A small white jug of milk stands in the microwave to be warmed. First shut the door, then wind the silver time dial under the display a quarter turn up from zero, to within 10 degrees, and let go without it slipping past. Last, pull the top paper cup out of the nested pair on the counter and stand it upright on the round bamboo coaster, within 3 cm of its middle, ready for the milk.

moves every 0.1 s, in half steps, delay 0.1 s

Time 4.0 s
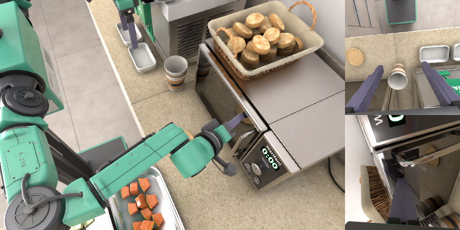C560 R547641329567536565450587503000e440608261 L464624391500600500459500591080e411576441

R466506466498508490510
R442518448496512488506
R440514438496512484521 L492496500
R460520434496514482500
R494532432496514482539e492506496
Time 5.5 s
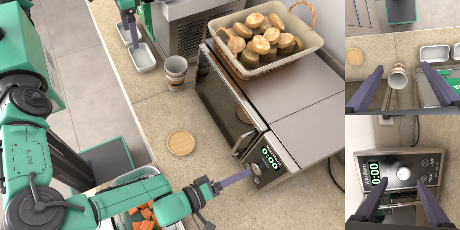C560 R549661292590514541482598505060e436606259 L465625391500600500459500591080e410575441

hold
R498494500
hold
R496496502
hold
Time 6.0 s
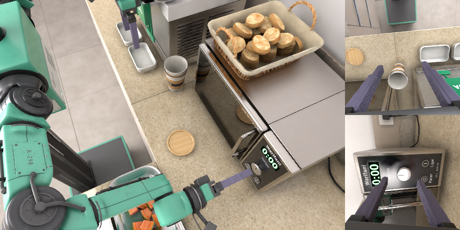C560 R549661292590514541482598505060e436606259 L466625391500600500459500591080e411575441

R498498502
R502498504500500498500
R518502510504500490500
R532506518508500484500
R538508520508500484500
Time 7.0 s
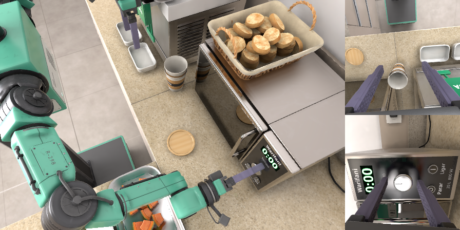C560 R561663297591500541496599511060e445619264 L466625391500600500459500591080e411575441

hold
R496498500500500500460
R498498500500500500460
R498498502500500500460
R496498502500500500460
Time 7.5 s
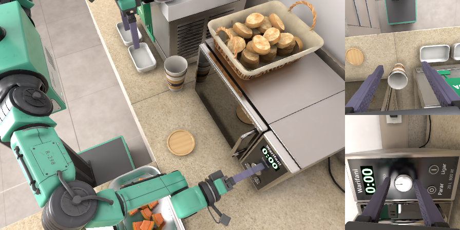C560 R561664297591500541495599511039e446619265 L466625391500600500459500591080e411575441

R496492502500500500490
R496492502500500500490
R496492502506500502490
R496492502530500512500
R496492502556500524500
R496492502576500534500
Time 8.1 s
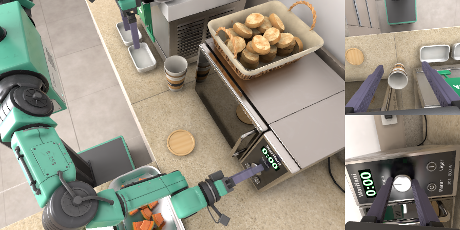C560 R561664297591500541491598520039e445619265 L466625391500600500459500591080e410575441

R496492502588498539500
R496492502592498541500
R496492502592500541500
R496494502590500539500
R496494502584500535500
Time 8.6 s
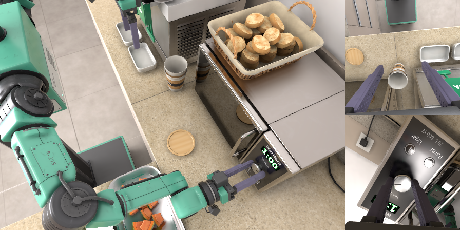C560 R561664297591500541462538584039e445619265 L466625391500600500459500591080e410575441

R496494502568500530500
R496494502550500522500
R496494502526500512500
hold
hold
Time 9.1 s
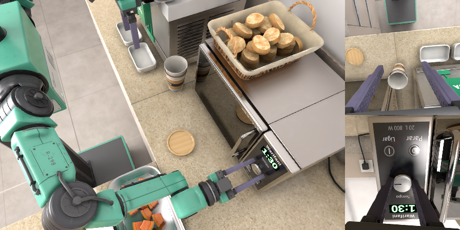C560 R561664297591501541459488591039e445619265 L466625391500600500459500591080e410575441

hold
R496494502500500498500
R494492502
R492490504
hold
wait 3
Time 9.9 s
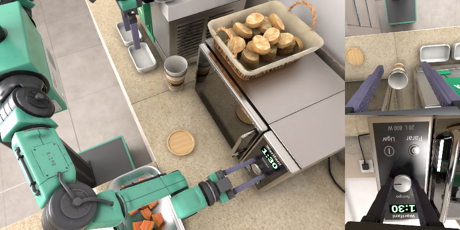C560 R561664297591501541459488591039e445619264 L466625391499600500459499591080e410575441

R492490504500500498521
hold
hold
hold
hold
hold
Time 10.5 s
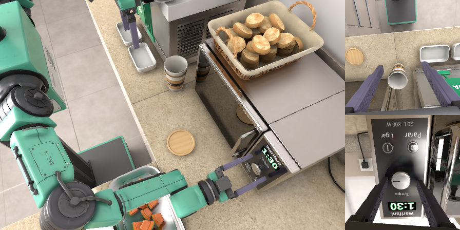C560 R560662298591500541459489591060e445619264 L465625392500600500459500591080e410575441

R496502496 L506506498500504498493
R476498490500500502500 L516520498504514488500
R458492484498500506500 L526534500506522480487
R448486480492500514500 L528540502506526476500
R444480480488498522500 L528540500506528476493
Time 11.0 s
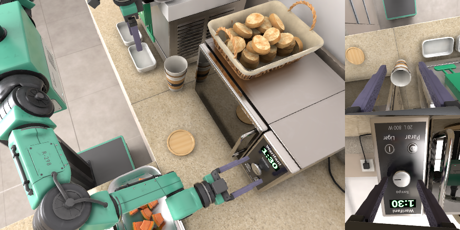C560 R556663296591502541460488591060e442615262 L470629391507600502467500594067e411577442

R444476480488498526500e448438480 L530540500508528476500
R452480482488500526500e450448486 L534540498508528476494
R472488490e472470494 L534540496506528476500
R490496498498498506500 L534538496506528476493
L534540498506528476500
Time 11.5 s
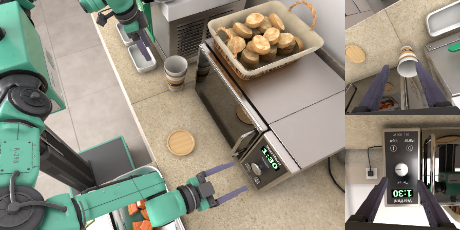C560 R544658290589523539462489592060e431600258 L479640390529595504493498600054e412582445

L532540498506528476494
L530538496506528476500
L530536496506528476493e502520508
L530536496506526476500
L526532496506524478500
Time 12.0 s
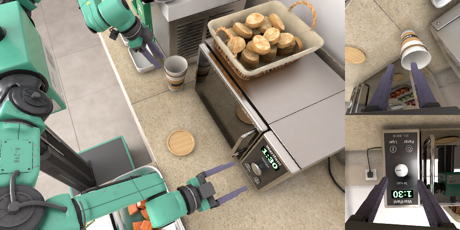C560 R544658290588524540462488592060e431600258 L488652389549587499518491598034e413588448

L514518498
L502504500500504496500
hold
hold
hold
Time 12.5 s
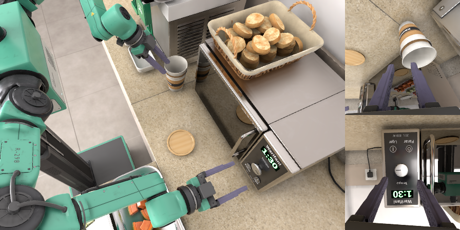C560 R544658290588524540461488592060e431600258 L492656388557582495528486595034e413591449

hold
R498500502 L496498504
L494496504
hold
R496498500
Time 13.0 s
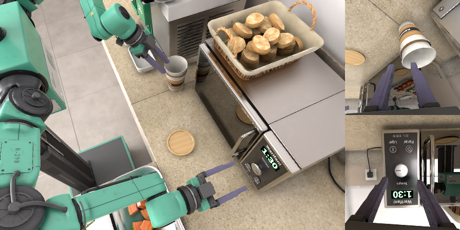C560 R544659290588524540461488592060e431600258 L492656389557582495528486595034e413591450

hold
L498500500
L510516500
L526540500
L532548498
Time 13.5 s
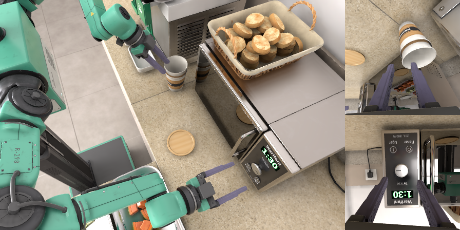C560 R544659290588524540462488592060e431600258 L492656388557582495528486595034e414592449

L528542498
L516524500
hold
L496498502
L494498502500500498472
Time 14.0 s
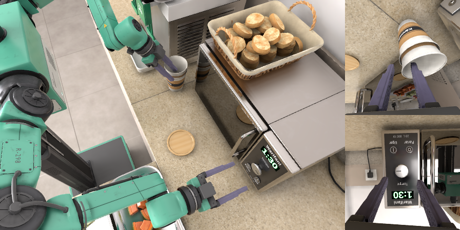C560 R545659290588524540462488592060e431600258 L499666388557582495528486595034e418598446

hold
L498498500500500500500
L498498500500500500497
hold
L496486502
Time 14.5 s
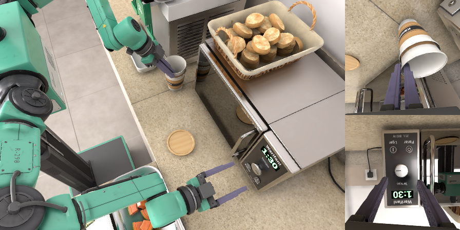C560 R544659290588524540461488592060e431600258 L499666388558582495528486595005e418598446

L496466502500500500505e496478496
L498442502e492464496
L498424500e488460496
L496412500e486460496
L496408500e486460494
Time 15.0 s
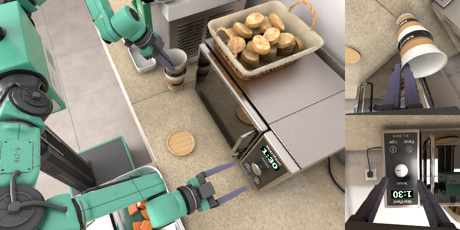C560 R544659290588524540461488592060e431600258 L499655388558582495528486595005e416591446

L496432502
L496470502
hold
hold
hold
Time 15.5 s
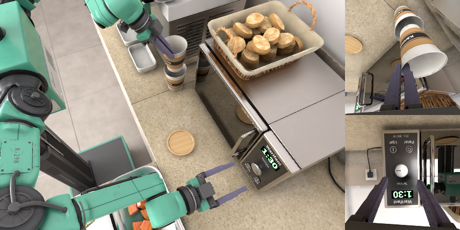C560 R544659290588524540461488592060e431600258 L499642388557582495528486595005e413585446

hold
L496498468500516500500
L496498436500532500500
L496498422500538500500
L496498420500540500500
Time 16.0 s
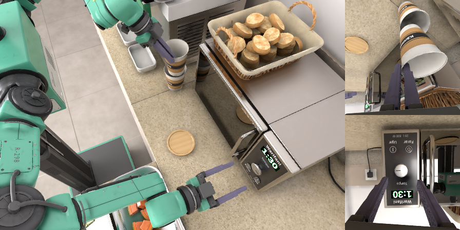C560 R544659290588524540461488592060e431600258 L499642381556582489539486591005e415586444

L494498422500540498500
L494498424498540498500e522508472
L492498426498538500500e522506468
L492498424498538500500e526512464
L492508424500538500500e528520462
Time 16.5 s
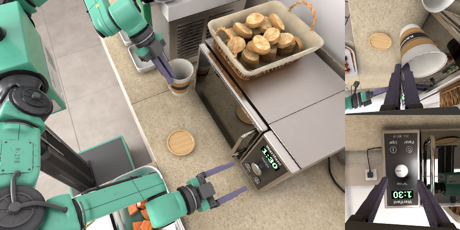C560 R544659290588524540461488592060e431600258 L498642360548582469569486571005e421588436

L494520424500538498500e528526460
L494540426500538498500e530536456
L492558426498538500500e530548454
L492574428498538500500e528554448
L492580434500536498500
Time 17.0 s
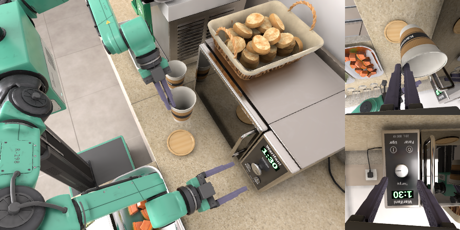C560 R544659290588524540462488592060e431600258 L497648341536582455588486545005e429596425

L492578454500524498500
L494570476500512498500
L496552492500506498500
L496534500
L496516502
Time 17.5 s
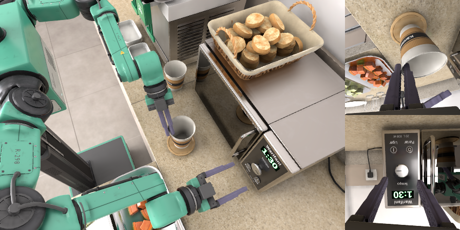C560 R544659290588524540462488592060e431600258 L496670328525582448596486523005e433609416

hold
hold
hold
L498502504500500502525
hold
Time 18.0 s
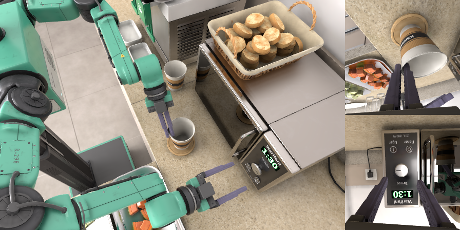C560 R544659290588524540461488592060e431600258 L496672327525582448596485523005e433610415

hold
hold
L494494502
L488476514
L484456526
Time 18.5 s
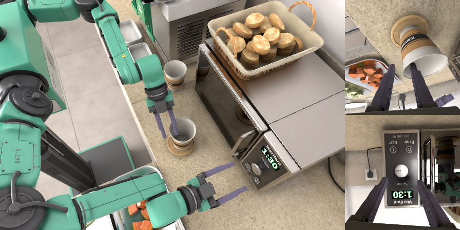C560 R544659290588524540461488592060e431600258 L496672328524582448596486523030e433610416

L482440534e490464536
L480430536e488456534
L480420538
L480420534
L486448520
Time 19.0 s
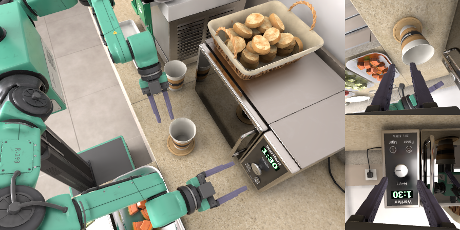C560 R544659290588524540461488592060e431600258 L492656336525582448596486524030e430601426

L492480508
hold
L498498500
hold
hold
